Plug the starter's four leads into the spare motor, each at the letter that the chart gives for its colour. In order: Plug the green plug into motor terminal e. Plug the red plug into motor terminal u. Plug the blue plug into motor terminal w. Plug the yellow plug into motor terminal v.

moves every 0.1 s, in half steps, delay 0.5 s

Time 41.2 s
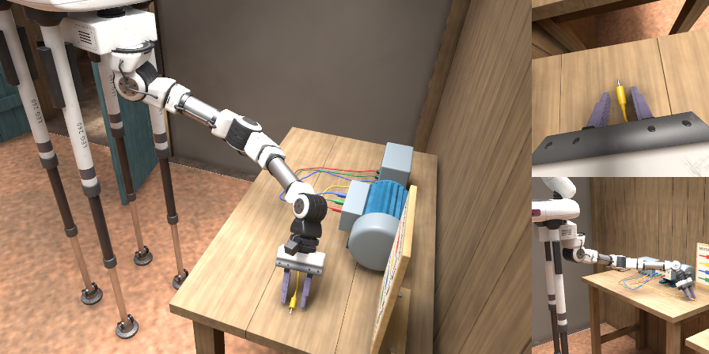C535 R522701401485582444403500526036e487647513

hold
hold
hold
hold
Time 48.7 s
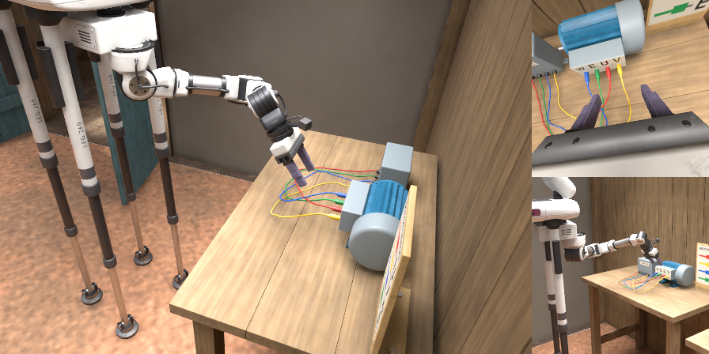C535 R533654468554582480466500406070e490632565

hold
hold
hold
hold
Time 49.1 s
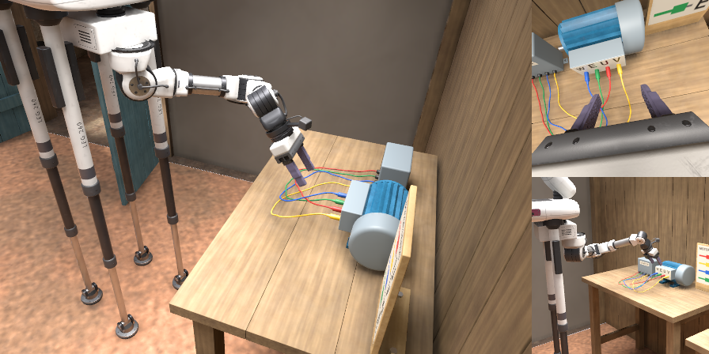C535 R533654468554582480466500406070e490632565

hold
hold
hold
hold
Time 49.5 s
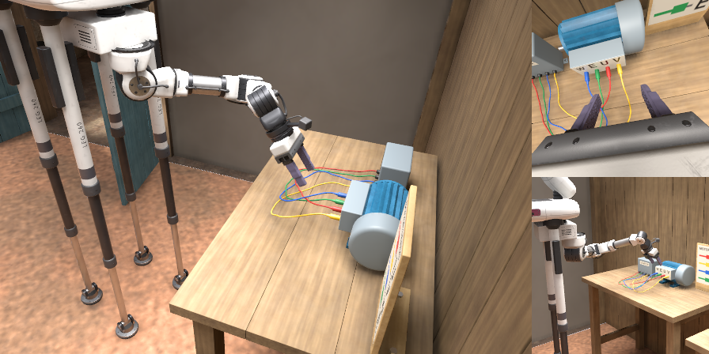C535 R533654468554582480466500406070e490632565

done
